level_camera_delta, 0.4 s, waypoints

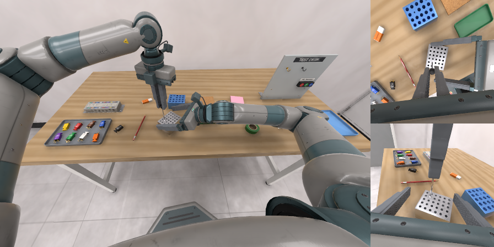R -83 416 397, -81 46 36, 41 2 91, 121. L -100 346 400, 0 100 0, 93 0 -36, 14. Camera 493, 0 76 65, 100 0 0

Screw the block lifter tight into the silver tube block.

R509503503488523479499 L500501500500615499494
